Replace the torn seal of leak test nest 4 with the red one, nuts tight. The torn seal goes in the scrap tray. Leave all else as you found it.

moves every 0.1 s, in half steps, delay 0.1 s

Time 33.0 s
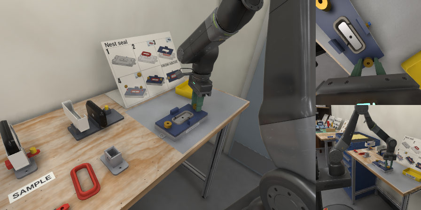C532 R542603408500600500486500599034e550479342

R500498498500616500500
R500498498500616500500
R500498498500618500500
R500500498500618500500
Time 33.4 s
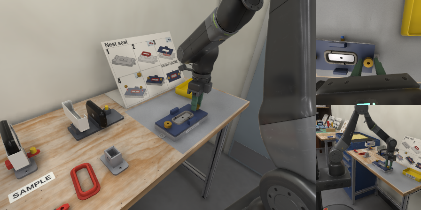C532 R542603408500600500568500573034e550479342

R500500498500618500500
R500498498500618500500
R500498498500618500500
R500498498502616500500
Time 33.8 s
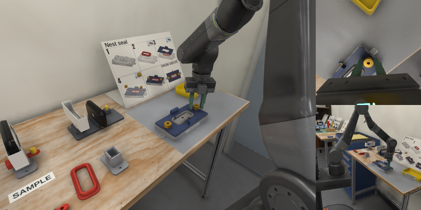C532 R542603408500600500600500493034e550479342

R500498498502616500500
R500498498500616500500
R500500498500608500500
R500500498500590500500
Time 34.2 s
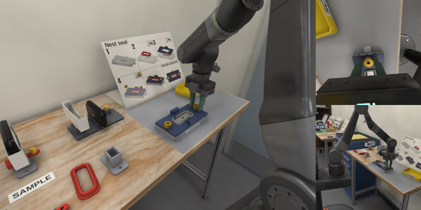C532 R542603408500600500558500418034e550479342

R500498498500554500500
hold
hold
hold
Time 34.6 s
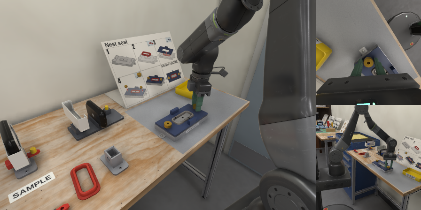C532 R542603408500600500517500402034e550479342

R500500498502500500466
hold
R501498496500500500500
hold
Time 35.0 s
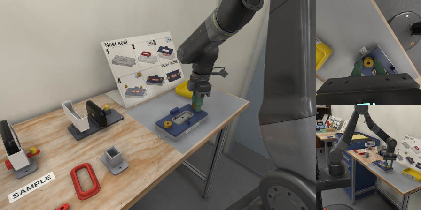C532 R542603408500600500517500402034e550479342

hold
hold
R500498498500480500500
R500498498500446500500
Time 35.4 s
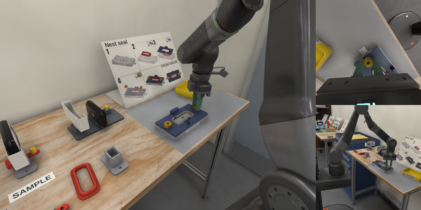C532 R542603408500600500519500402025e550479342

R500498498500414500500
R500498498500394500500
R500498498500386500500
R500498498500384500500
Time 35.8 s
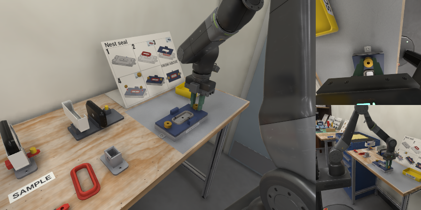C532 R542603407500600500577500436025e550479342

R500498498500382500500
R500498498500382500500
R500498498500382500500
R500498498500382500500
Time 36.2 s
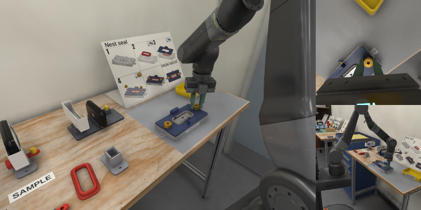C532 R542603407500600500598500519025e550479342

R500498498500382500500
R500498498500382500500
R500498498500384500500
R500498498500384500500
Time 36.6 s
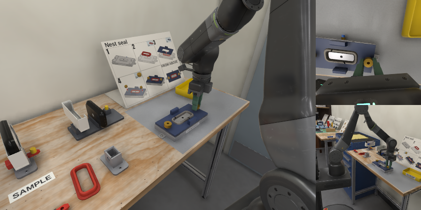C532 R542603407500600500547500588025e550479342

R500498498500382500500
R500498498500382500500
R500498498500382500500
R500498498500382500500
